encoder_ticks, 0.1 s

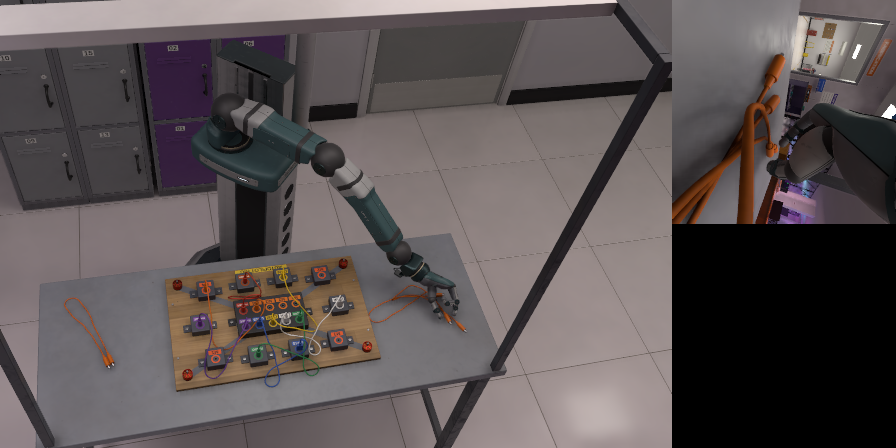R joints -86 82 53 -22 -65, 136 814 24, 58 59 -56, -68 73 7, 15, tips 15 26 124, 15 68 125, 7 44 74. Torso joints 744. Base. Camera 1422 901 1846, -60 -23 -77, -46 88 10
1066,2986,2655,1800,1312,15,15,26,124,15,68,125,7,44,74,744,0,0,2048

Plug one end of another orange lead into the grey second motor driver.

1065,3004,2641,1796,1312,9,15,30,124,16,64,125,6,44,75,744,0,0,2048
